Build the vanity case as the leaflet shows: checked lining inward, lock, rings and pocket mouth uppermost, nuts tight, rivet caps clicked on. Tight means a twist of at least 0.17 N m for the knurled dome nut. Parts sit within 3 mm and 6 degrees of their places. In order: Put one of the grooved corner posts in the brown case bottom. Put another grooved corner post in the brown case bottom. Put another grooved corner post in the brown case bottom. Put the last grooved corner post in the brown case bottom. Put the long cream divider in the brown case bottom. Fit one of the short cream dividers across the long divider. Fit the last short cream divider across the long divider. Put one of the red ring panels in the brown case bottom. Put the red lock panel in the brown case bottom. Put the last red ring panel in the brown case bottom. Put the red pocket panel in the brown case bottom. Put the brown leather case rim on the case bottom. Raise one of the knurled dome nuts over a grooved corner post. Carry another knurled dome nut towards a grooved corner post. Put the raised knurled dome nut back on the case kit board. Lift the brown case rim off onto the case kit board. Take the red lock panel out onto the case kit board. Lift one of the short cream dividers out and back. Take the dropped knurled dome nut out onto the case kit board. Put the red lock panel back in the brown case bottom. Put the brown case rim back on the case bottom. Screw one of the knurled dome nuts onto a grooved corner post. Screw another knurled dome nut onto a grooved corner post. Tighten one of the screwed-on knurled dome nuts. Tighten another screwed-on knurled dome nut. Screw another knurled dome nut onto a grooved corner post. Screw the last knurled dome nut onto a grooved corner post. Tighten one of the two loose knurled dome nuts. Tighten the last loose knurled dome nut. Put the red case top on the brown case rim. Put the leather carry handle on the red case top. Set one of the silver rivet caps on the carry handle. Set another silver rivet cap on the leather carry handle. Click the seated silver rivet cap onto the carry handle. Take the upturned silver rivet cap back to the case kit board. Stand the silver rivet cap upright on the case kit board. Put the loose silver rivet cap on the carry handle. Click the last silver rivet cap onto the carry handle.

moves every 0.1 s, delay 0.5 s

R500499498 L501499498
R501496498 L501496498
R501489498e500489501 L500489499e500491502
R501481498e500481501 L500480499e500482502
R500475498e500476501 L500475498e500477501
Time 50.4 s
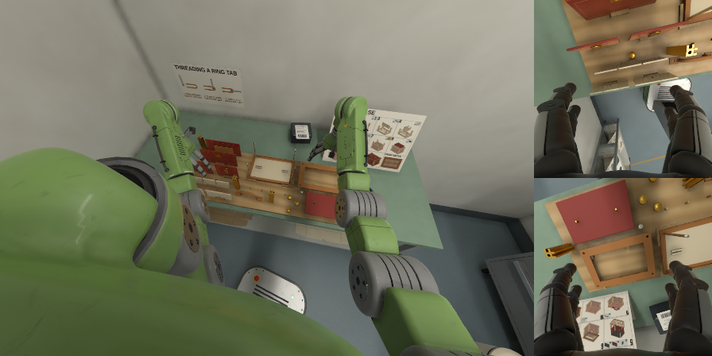C557 R560649369500600500409500541126t518426647i518574647m482574647r482426647e552603293 L416649365500600500591500459126t518574647i518426647m482426647r482574647e443610296 E524557

R500475498e500477501 L501476497e500477501
R500479498e500478501 L501479498e500480501
R501487498e500483500 L501486499e500486501
R501495498
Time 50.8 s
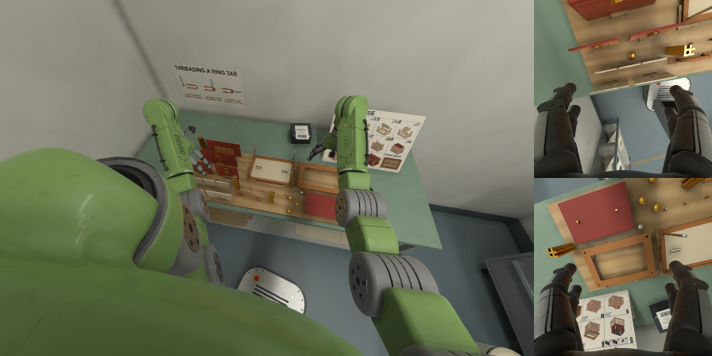C557 R560648368500600500409500542126t518426647i518574647m482574647r482426647e552603293 L416648365500600500591500458126t518574647i518426647m482426647r482574647e442609296 E524557

L500499499
hold
hold
hold
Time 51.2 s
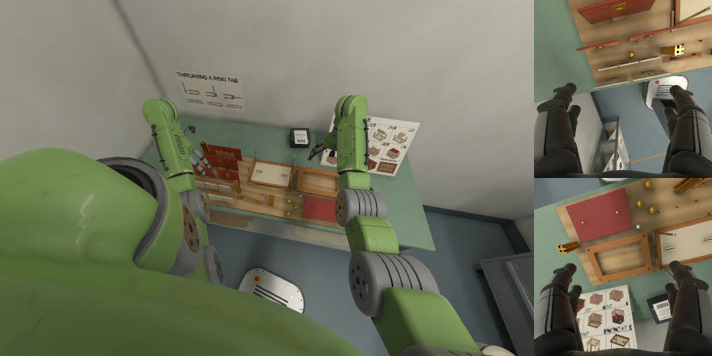C557 R560649369500600500409500541126t518426647i518574647m482574647r482426647e552603294 L416648365500600500591500459126t518574647i518426647m482426647r482574647e443610296 E524557

B502503503
B509511514
B518523529
B527535542
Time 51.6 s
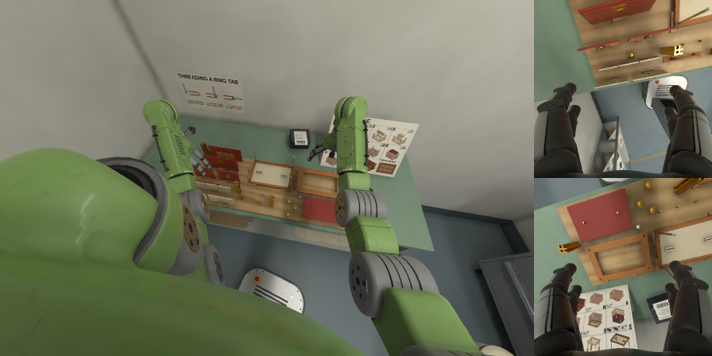C557 R560649368500600500409500541126t518426647i518574647m482574647r482426647e552603293 L416649365500600500591500459126t518574647i518426647m482426647r482574647e442610296 E524557

B531542550
B533544552
B530540548
B523531536
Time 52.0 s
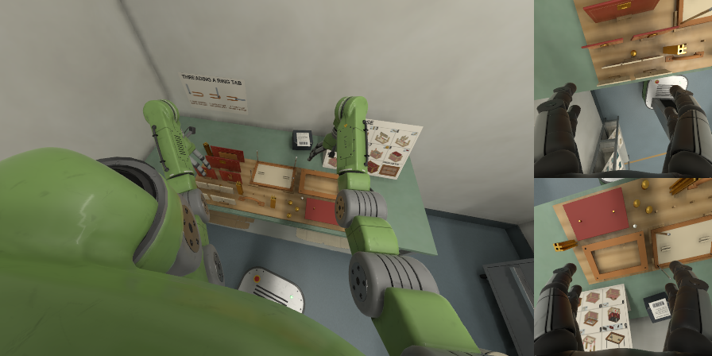C557 R559648370499600501409499541126t518426647i518574647m482574647r482426647e550603297 L415647366499600501591501459126t518574647i518426647m482426647r482574647e440610300 E524557

B513518522
hold
hold
hold
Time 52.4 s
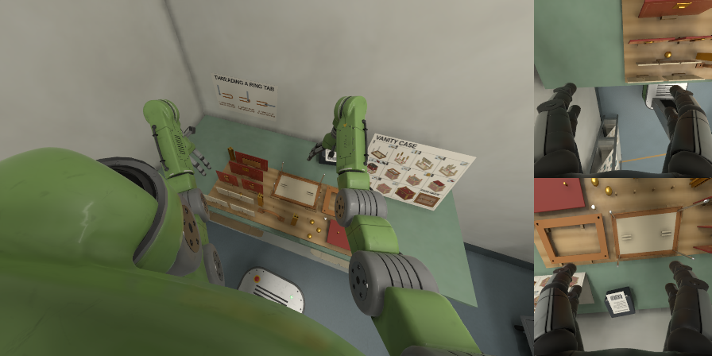C557 R561650368500600499409501541126t518426647i518574647m482574647r482426647e553603290 L416650364500600499591499459126t518574647i518426647m482426647r482574647e443610293 E524557

hold
hold
hold
hold
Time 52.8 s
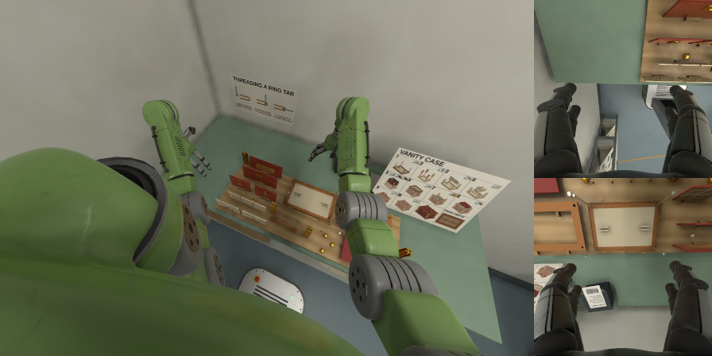C557 R562649367500600500409500542126t518426647i518574647m482574647r482426647e554604292 L417648363500600500591500459126t518574647i518426647m482426647r482574647e444610294 E524557

hold
hold
hold
E499500
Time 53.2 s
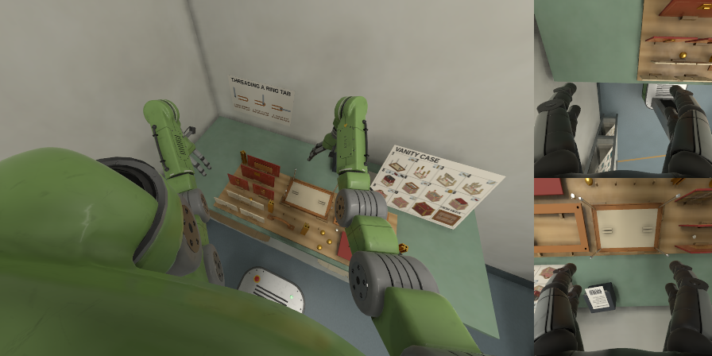C557 R560649369500600500409500541126t518426647i518574647m482574647r482426647e552603293 L416649365500600499591500459126t518574647i518426647m482426647r482574647e442610296 E524557

E483499
E456498
R499499500 E427497
E413497
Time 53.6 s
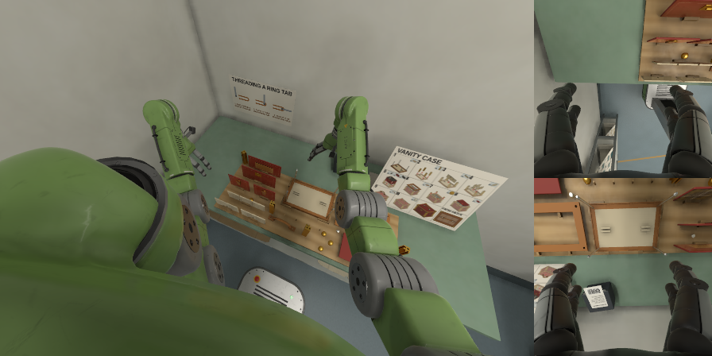C557 R560649369500600500409500542126t518426647i518574647m482574647r482426647e553603294 L416648365500600500591500459126t518574647i518426647m482426647r482574647e443610296 E524557

E421497
E448498
hold
hold
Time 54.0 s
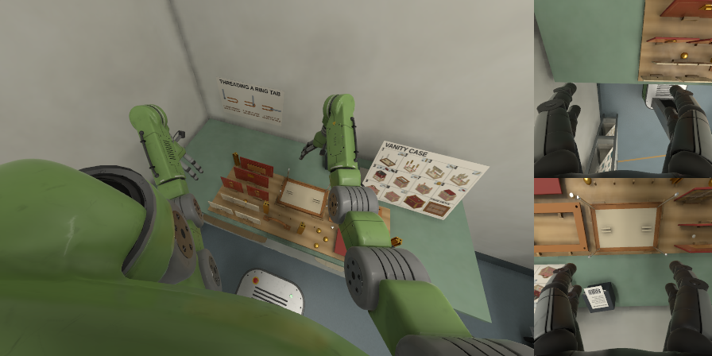C557 R540649376500600500404500528126t518426647i518574647m482574647r482426647e543603301 L398649352500600500596500472126t518574647i518426647m482426647r482574647e434610287 E516557

hold
hold
hold
hold
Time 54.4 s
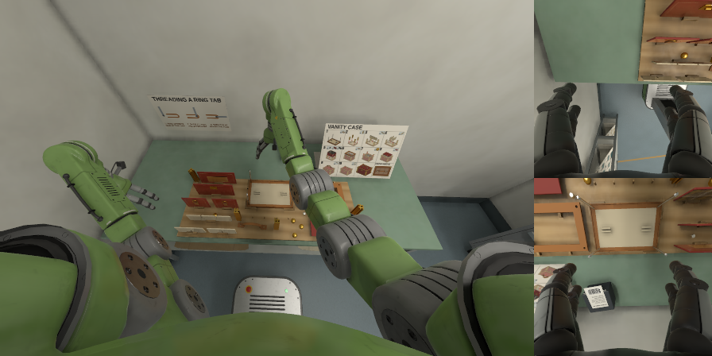C556 R501649383500600500400500502126t518426647i518574647m482574647r482426647e524603311 L370649322500600500600500498126t518574647i518426647m482426647r482574647e422610270 E501556

R503502491501500500500t500503500i500497500m500497500r500503500 L511502500499505500500t500497500i500504500m500504500r500497500
R503506484503500500500t500509500i500491500m500491500r500509500 L523506502498512500500t500491500i500509500m500509500r500491500
R503511476504500500500t500512500i500488500m500488500r500512500 L535511503496518501500t500488500i500512500m500512500r500488500
R504514470505500500500t500510500i500489500m500489500r500511500 L543514504495523501500t500489500i500511500m500511500r500489500
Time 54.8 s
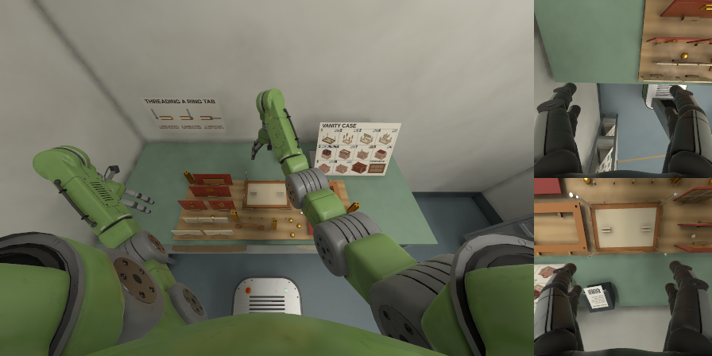C556 R499649383500600500400500500126t518426647i518574647m482574647r482426647e523603311 L369649320500600500600500500126t518574647i518426647m482426647r482574647e421610268 E500556

R504516465505500500500t500508500i500489500m500489500r500511500 L547516505495525501500t500492500i500511500m500511500r500489500
R504517463505500500500t500506500i500489500m500489500r500511500 L548516505495525502500t500494500i500511500m500511500r500489500
R504518464505500500500t500505500i500489500m500489500r500511500 L548516506495526502500t500495500i500511500m500511500r500489500
R503518464505499500500t500506500i500489500m500489500r500511500 L548517506495526502500t500495500i500511500m500511500r500489500e519505491
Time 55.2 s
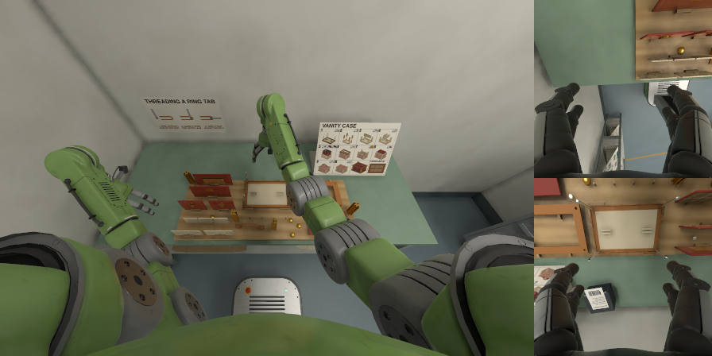C556 R499652378500600504400500501115t518434647i518565647m482565647r482435647e524611305 L377652321499600497599500484115t518566647i518434647m482434647r482566647e426611267 E500556

R503519464505499500500t500507500i500489500m500489500r500511500 L548518506496525503500t500493500i500511500m500511500r500489500e517503490
R503519464505500500500t500508500i500489500m500489500r500511500e506514479 L549517505496525503500t500492500i500511500m500511500r500489500e516506491
R504518463506500500500t500508500i500489500m500489500r500511500e512520458 L549516505496526503500t500491500i500512500m500512500r500488500e514507492
R504517463507500500500t500509500i500488500m500488500r500512500e515521457 L548516505497526504500t500491500i500512500m500512500r500488500e507502497
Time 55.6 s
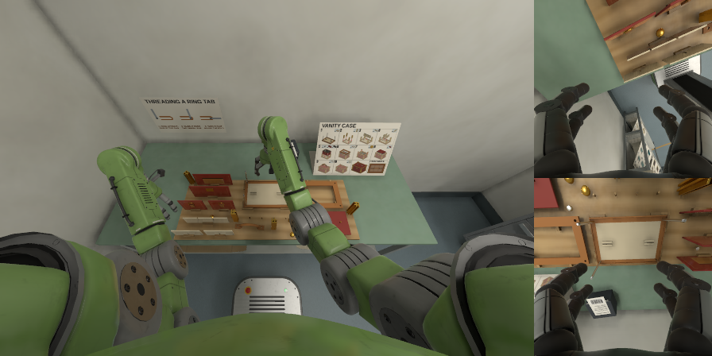C556 R500659364500599512400500501093t518444647i518552647m482552647r482448647e527625289 L396659324493599490586501449093t518556647i518448647m482448647r482553647e436615264 E500556

R504519463506500500500t500509500i500488500m500488500r500512500 L548517504498525504500t500491500i500512500m500512500r500488500
R504518464505500500500t500509500i500489500m500489500r500511500 L548516504499525504500t500492500i500511500m500511500r500489500
R503517466505500500500t500511500i500494500m500494500r500506500 L548516505499525504500t500489500i500505500m500505500r500494500
R503516469505500500500t500512500i500495500m500495500r500505500 L546516505499525504500t500488500i500504500m500504500r500495500
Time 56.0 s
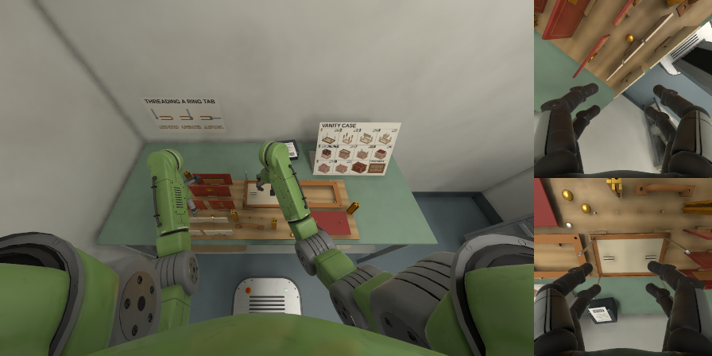C556 R501666349500598520400500500071t518452647i518540647m482540647r482460647e532635272 L416666327484598488560500420071t518547647i518460647m482460647r482540647e443617259 E500556

R502513475504500500500t500505499i500498499m500498499r500502499 L540514504499522504500t500491500r500499500
R502510480503500500500t500507498i500487496m500487496r500513496 L533512503500518503500t500493498i500513497m500513497r500487497
R501507485502500500500t500503500i500499500m500499500r500501500 L524509502500513502500t500497500i500501500m500501500r500499500
R501505489t500505499i500495499m500495499r500505499 L516506501500508501500t500494498i500506498m500506498r500494498
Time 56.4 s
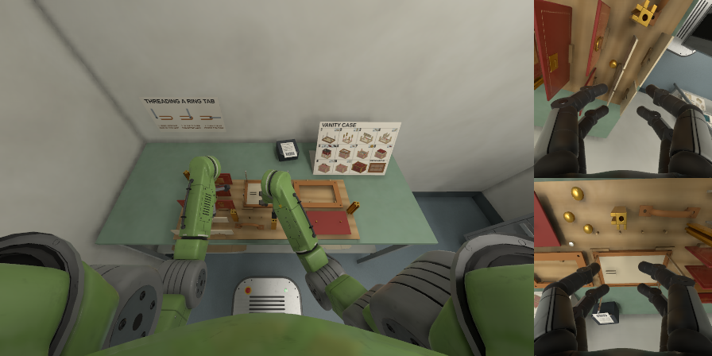C556 R502673334500596529400500500048t518464647i518527647m482527647r482473647e539641254 L436673329472596493527500404048t518537647i518473647m482473647r482527647e447619257 E500556

R501502494501500500500t500511498i500489497m500489497r500511497 L507502500500504500500t500499501i500495501m500495501r500505501
Rt500501501i500504501m500504501r500496501 L502500500
Rt500499501
L500499499
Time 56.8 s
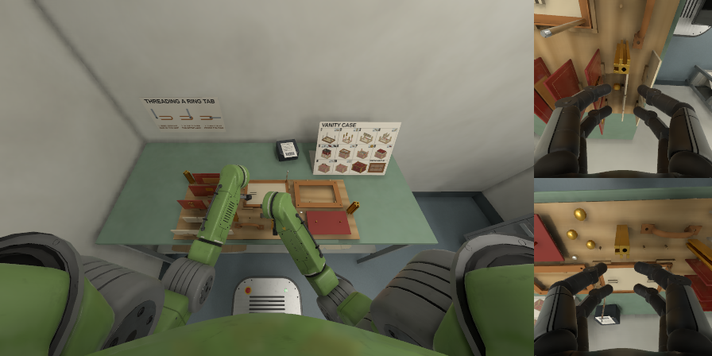C556 R503678326500594534400500500031t518473646i518520645m482520645r482480645e544643244 L451678331466594500499500400030t518526646i518480646m482480646r482520646e449621258 E500556

R500500499
Rt500499500
L500499498
hold
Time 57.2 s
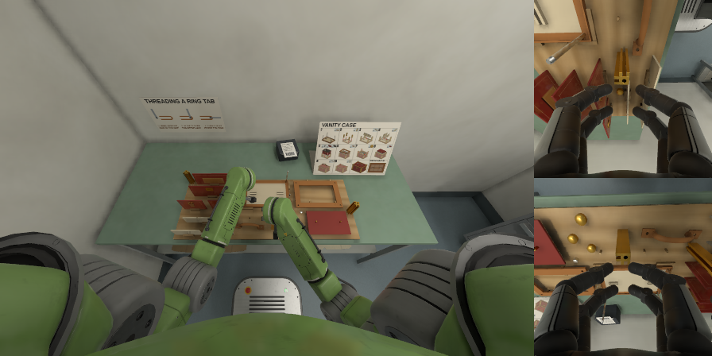C556 R503679325500594535400500500027t518477646i518520646m482520646r482480646e546643243 L453679332466594501496500400033t518525647i518476646m482476646r482524646e450622258 E500556

hold
L500499499
hold
hold
R499509499 L499509499
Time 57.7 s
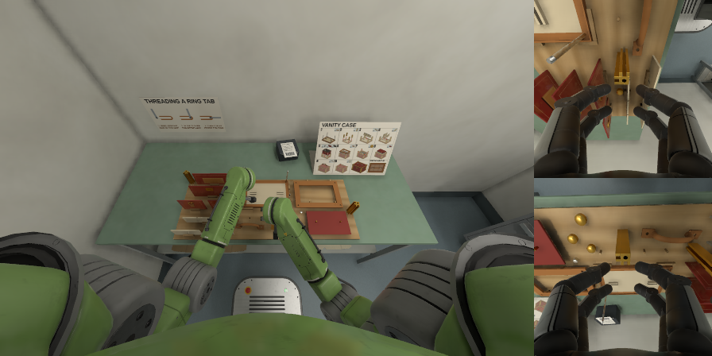C556 R503679324500594534400500500034t518475646i518525647m482525647r482475647e546643243 L453679331466594501496500400034t518525647i518475647m482475647r482525647e450622257 E500556

R499518499500501500500 L498518500501500500500
R499520499 L498519500
R500515500500501501500 L499515499
R500508499 L500508499
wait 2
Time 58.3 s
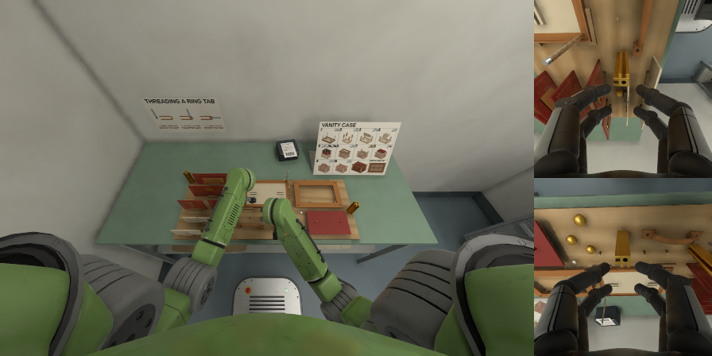C556 R503683325500594534400500501034t518475646i518525647m482525647r482475647e546643243 L452683332466594501496500400034t518525647i518475647m482475647r482525647e450623258 E500556

Rt500503500i500497500m500497500r500503500 Lt500496500i500503500m500503500r500497500
Rt500508500i500491500m500491500r500509500 Lt500491500i500508500m500508500r500492500
Rt500512500i500488500m500488500r500512500 Lt500487500i500512500m500512500r500488500
Rt500512500i500488500m500488500r500512500 Lt500489500i500512500m500512500r500488500
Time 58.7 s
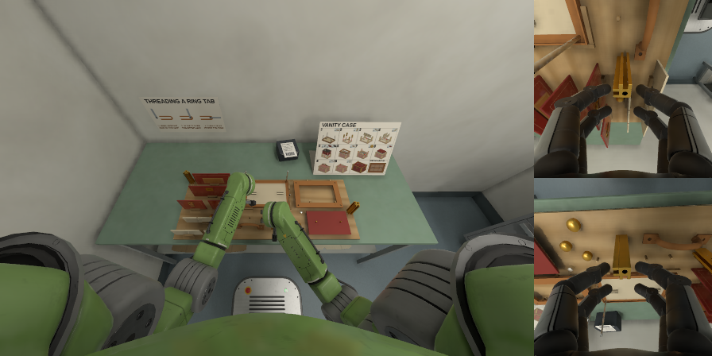C556 R503687325500594534400499502034t518475646i518525647m482525647r482475647e547643242 L452687332466594502496500400034t518525647i518475647m482475647r482525647e450625257 E500556

Rt500506498i500491497m500491497r500509497 Lt500493497i500510496m500510496r500490496
Rt500514492i500476487m500480489r500520489 Lt500484491i500526487m500520489r500480489
Rt500523487i500463478m500471481r500529481 Lt500476486i500535479m500527482r500473482
Rt500525486 Li500535480
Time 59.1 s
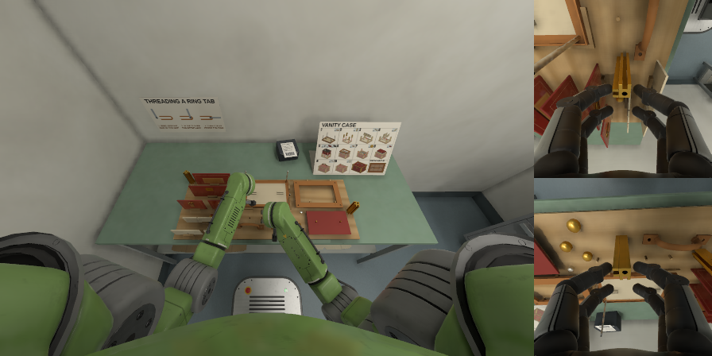C556 R503687325500594534400499501025t518480647i518520647m482520647r482480647e547644242 L452687332466594502496500400024t518519647i518479647m482479647r482520647e450625257 E500556

Rt500526486i500465479m500477485r500523485 L500499499t500475486i500535479m500522486r500478486
Lt500475486i500536479m500522487
Rt500525487
hold
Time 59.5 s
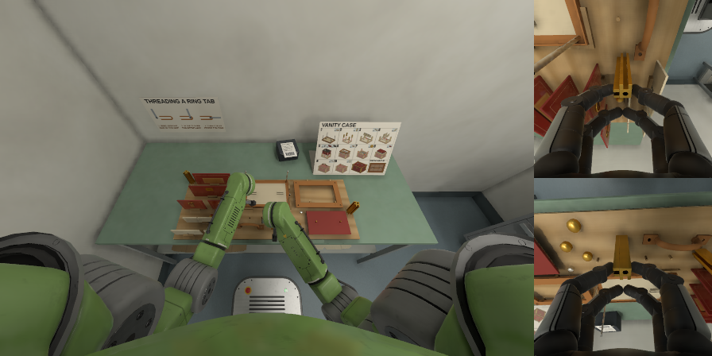C556 R503687325500594534400499501017t518483646i518516646m482505642r482495642e546643242 L452687332466594502496500400016t518516646i518483646m482495641r482505641e450625257 E500556

hold
R500499499
hold
hold
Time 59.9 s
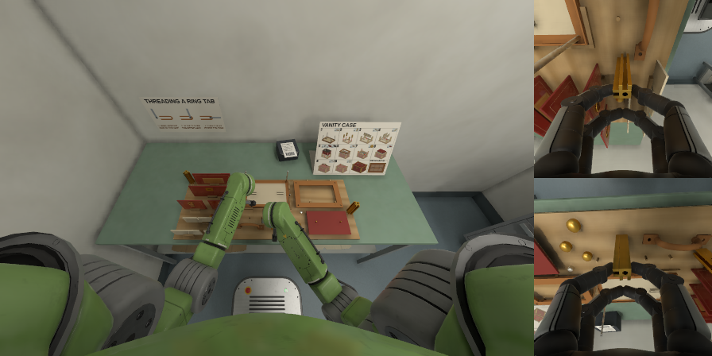C556 R503687325500594534400499501016t518484646i518516646m482505641r482495641e547643242 L452687332466594502496500400016t518515646i518483646m482495641r482505641e450625257 E500556

R503484504500491500500 L503483503
R508468511500479500500 L506464507
R513460520500466500500 L510449515500499500500
R517460525500455500500 L513444521
R519459529500450499500 L515444523500498500500
R518460530500450499500 L515451522
R517462529500451499500 L514464521
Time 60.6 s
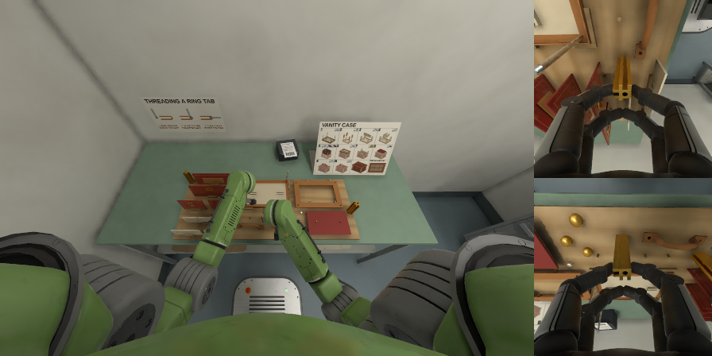C556 R504680327495594534401499487016t518484646i518516646m482505641r482495641e546643242 L453680333466594502496501400016t518515646i518483646m482495641r482505641e450622259 E500556

R517464528500451500500 L513477520499499500500
R514472523501458500500e501478532 L510492516e508488520
R510482517501468500500 L508502511500499500500
R506494511500477499500 L504505505
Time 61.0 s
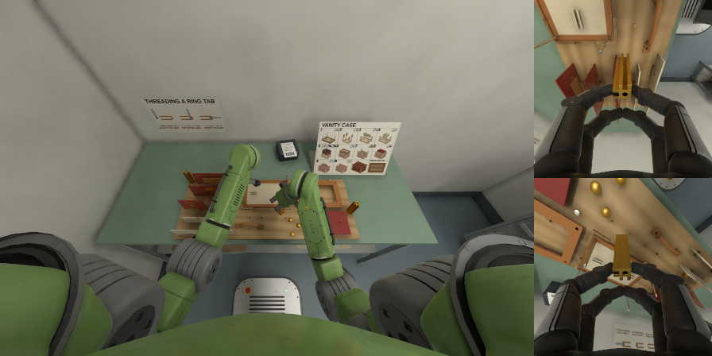C556 R511664338475594523431499427016t518484646i518516646m482505641r482495641e542639257 L459657342466594502498501400016t518515646i518483646m482495641r482505641e454611270 E500556

R505502507500484499500 L501502500
R502504503500491500500e501491506 Le500502500
hold
R500500498
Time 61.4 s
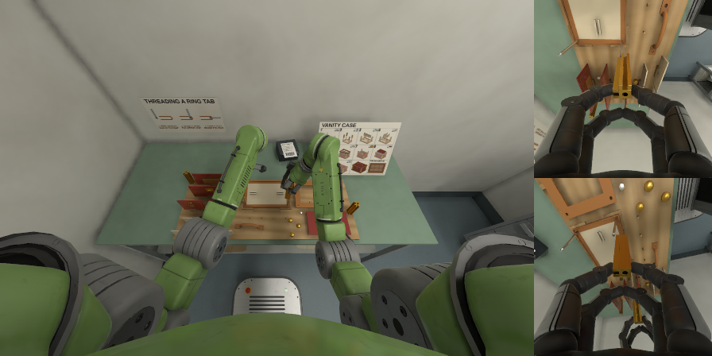C556 R517653348466594505485500401016t518484646i518516646m482505641r482495641e542628275 L463653349466594500499499400016t518515646i518483646m482495641r482505641e458607277 E500556

hold
hold
hold
R500499500501500501500 L499500499501501499500
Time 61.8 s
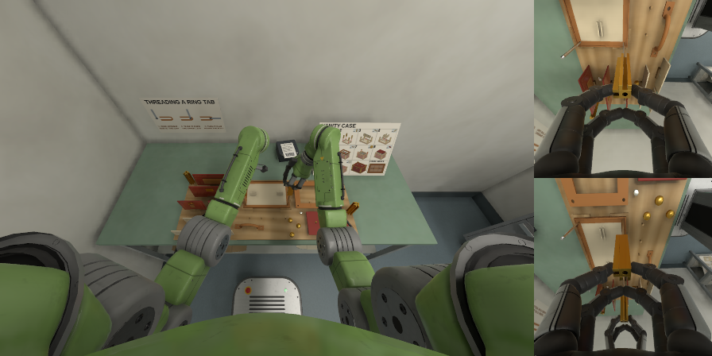C556 R518655350465594499500499400016t518484646i518516646m482505641r482495641e543625279 L464655350466594500499500400016t518515646i518483646m482495641r482505641e458608278 E500556

R500500500 L499501500502501498500
R500502499501500501500 L499503499
R500504499 L499504499
R500505499 L499505499
R500505499 L500505499
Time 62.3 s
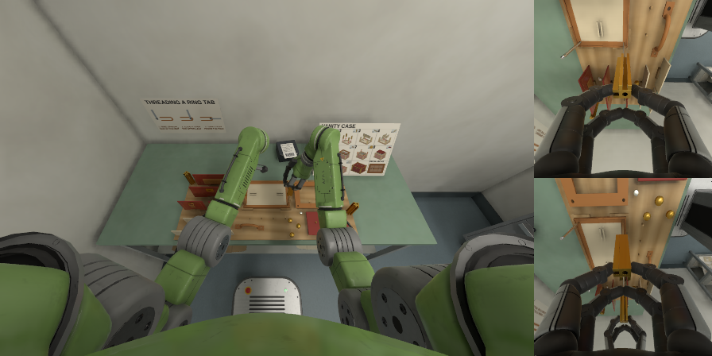C556 R518655350465594499500499400016t518484646i518516646m482505641r482495641e543624278 L464655350466594500499500400016t518515646i518483646m482495641r482505641e458609278 E500556

hold
L500500499
R500499498
hold
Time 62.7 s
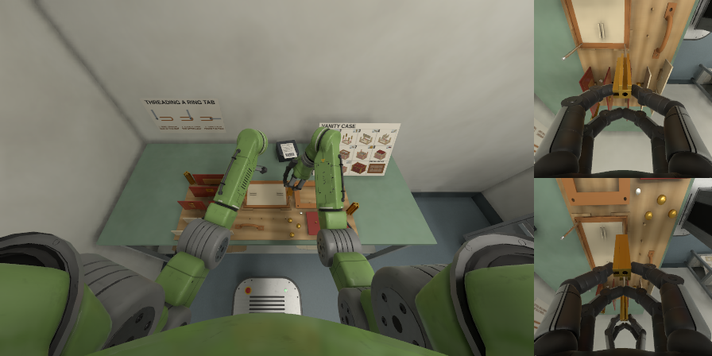C556 R518657350464593500500500400016t518484646i518516646m482505641r482495641e543626278 L464657350467595502498501400016t518515646i518483646m482495641r482505641e458611277 E500556

hold
hold
R498500501 L501499501
R496500502 L503500502
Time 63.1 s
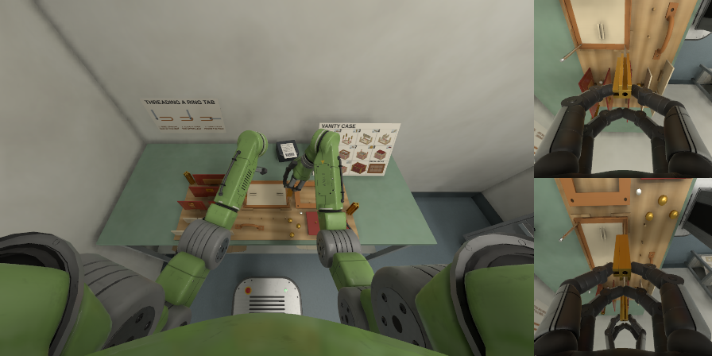C556 R518658350464593500500500400016t518484646i518516646m482505641r482495641e543626278 L464658350467595502498501400016t518515646i518483646m482495641r482505641e458611277 E500556

R497501502500499500500 L503501502
R498502501 L502503501
R499506500 L500506500t500476488i500537478
R501511498 L499511498
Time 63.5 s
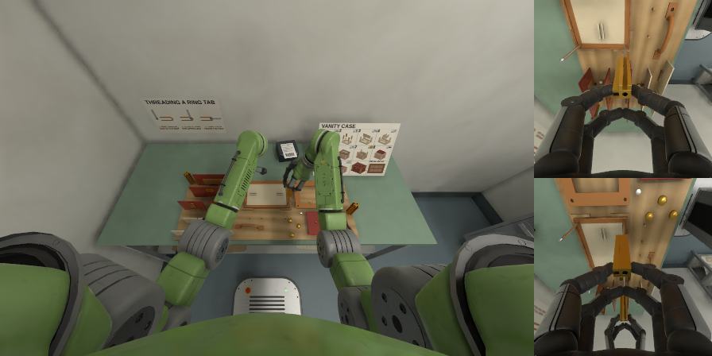C556 R518658351464593500500500400016t518484646i518516646m482505641r482495641e543626278 L464658351467595502498502400016t518515646i518483646m482495641r482505641e458611278 E500556

R502520497 L498520496
R503529497 L497529496
R502535498 L498536497
R501537498 L499537499
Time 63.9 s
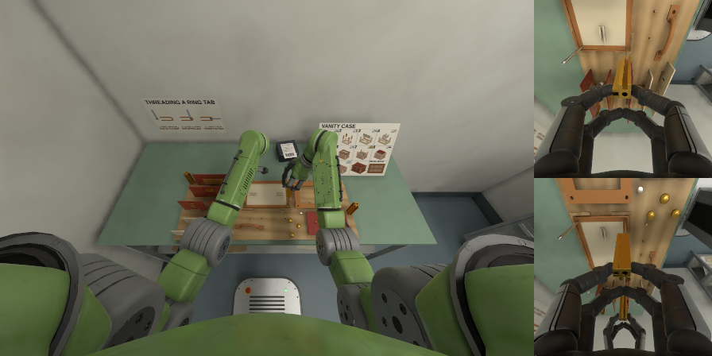C556 R517660351464593499501500400016t519484646i518516646m482505641r482495641e543627279 L465660352467594502498501400016t518515645i518483646m482495641r482505641e458612279 E500556

R500534498 L500534499
R500528499 L500528499
R500519499 L500520498
R500512498 L500512498
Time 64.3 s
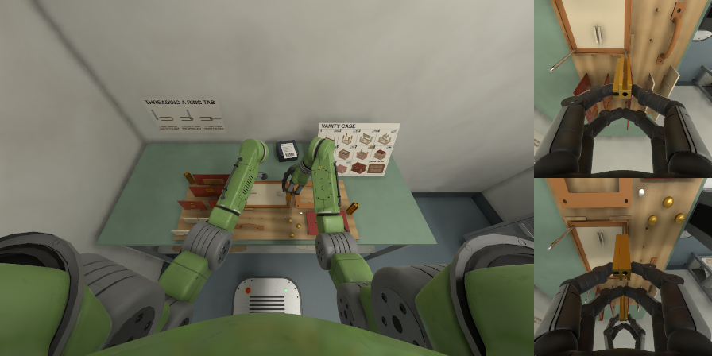C556 R518671351464593499501500400016t519484646i518516646m482505641r482495641e543631276 L464672351467594501498501400016t518515646i518483646m482495641r482505641e458618277 E500556

R500506498 L500505498
hold
R500499499
L500500499
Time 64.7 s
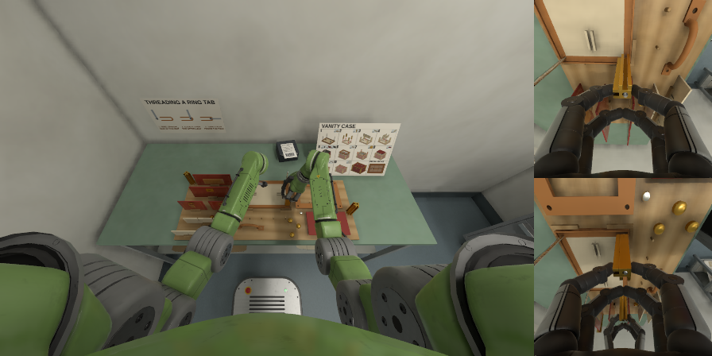C556 R518684351464593499501500400016t518484646i518516646m482505641r482495641e543635274 L464684351467594501499501400016t518515646i518483646m482495641r482505641e458624277 E500556

Rt500519491i500472486m500482490r500518490 Lt500481492i500529485m500517491r500483491
Rt500507497i500490496m500494497r500506497 Lt500494497i500511496m500506497r500494497
Rt500499500i500501500m500501500r500499500 Lt500501500i500499500m500499500r500501500
Rt500499500m500501500r500499500 Lt500501500i500499500r500501500
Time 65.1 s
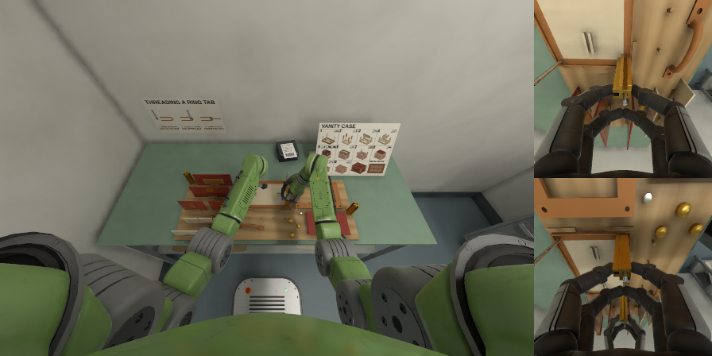C556 R518686350464593500501500400016t518484646i518516646m482505641r482495641e543635274 L464686350467595502498502400016t518515646i518483646m482495641r482505641e458625277 E500556

Rt500499500i500501500m500501500r500499500 Lt500501500i500499500m500499500r500501500
Rt500498500i500501500m500502500r500498500 Lt500502500i500499500m500498500r500502500
Rt500495500i500505500m500508501r500492501 Lt500506500i500495500m500492501r500508501
Rt500492500i500507500m500513503r500487503 Lt500508500i500493500m500488503r500512503
Rt500494500i500506500m500513503r500487503 Lt500505500m500487504r500513504
Rt500498500i500503500m500510503r500490503 Li500498500m500489503r500510503
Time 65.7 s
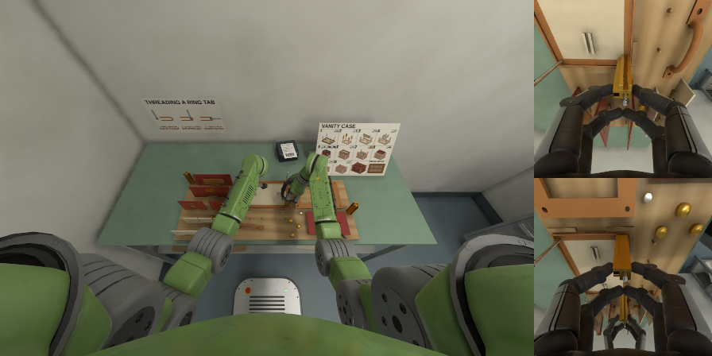C556 R518686351464593500501500400021t518481646i518518646m482507642r482493642e543635274 L464686350467595502498501400021t518518646i518481646m482493642r482507642e457625277 E500556

Rm500506502r500494502 Lm500493502r500507502
R500499499m500504501r500496501
R500497499e500501501 L499496499m500498501e500495501
R501485499500501500500 L499484499
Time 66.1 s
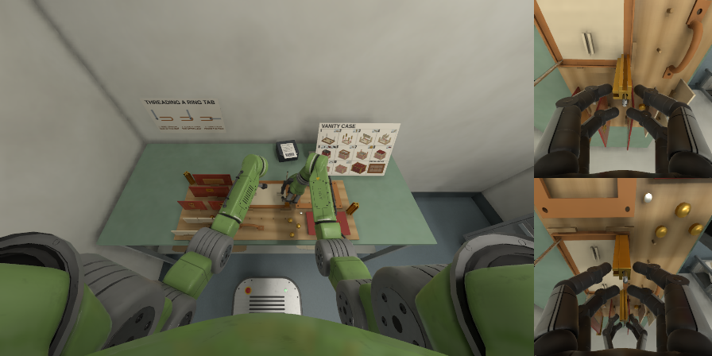C556 R518686351464593500501500400034t518474646i518524646m482518644r482482644e543635274 L464686350467595502498501400034t518525646i518475646m482483644r482517644e457625277 E500556

R505474498500504500500 L496474501500501500500
R524477497500515499500 L484478507500503499500m500499500
R544487495499527498500 L469489513500506499500r500501500
R557496494499535497500 L453498521499509498500
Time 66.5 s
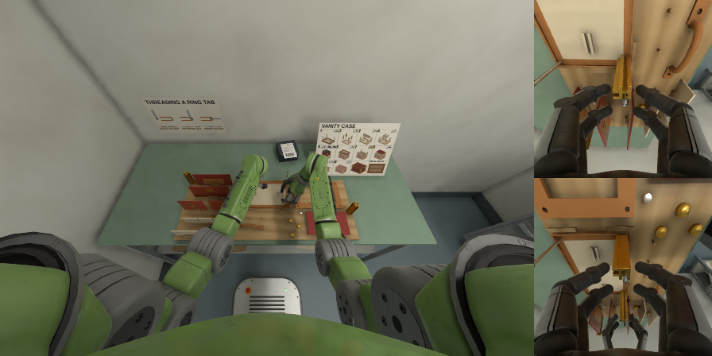C556 R518685350464593500501500400034t518475646i518525646m482524646r482476646e543635274 L464686350467595502498501400034t518525646i518475646m482476646r482524646e457624277 E500556

R562501495498537496500 L442501527499511498500
R563504495498539496500 L436502530500512497500
R563504495497539496500 L436503530500513497500
R563504495497539497500 L435503530500513498500e476491524
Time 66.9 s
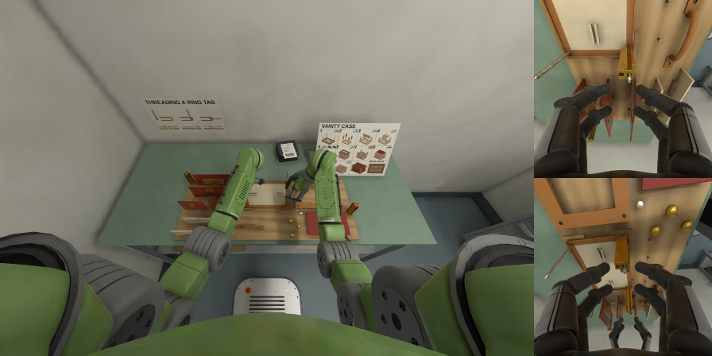C556 R528677350466594507479500402034t518475646i518525646m482524646r482476646e546636270 L457678354469595504493502400034t518525646i518475646m482475647r482524646e455621277 E500556

R564504495497539497500 L436502529500513498500e474486528
R564504495497540497500 L436502529500512498500
R563503495496539498500 L437502529500512498500
R560503496496537498500 L439501529500512498500
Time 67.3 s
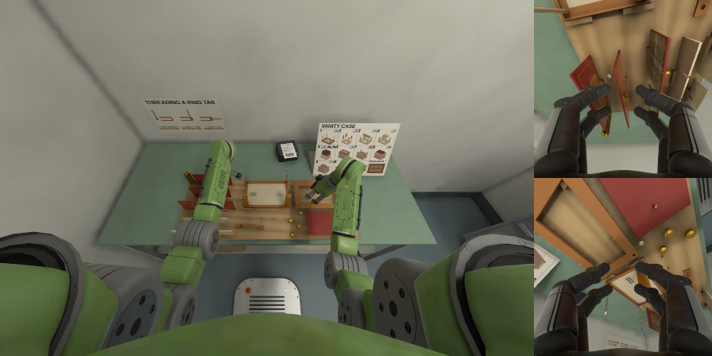C556 R551678348477595519436500423034t518475646i518525646m482524646r482476646e548637264 L435679365473596506479501402034t518525646i518475646m482475646r482525646e449621282 E500556

R553503497497533498500 L445501526500511498500
R540502497498525499500 L458500520500508499500
R527501497498516499500 L473500512501506499500
R514500498499508499500 L487499505
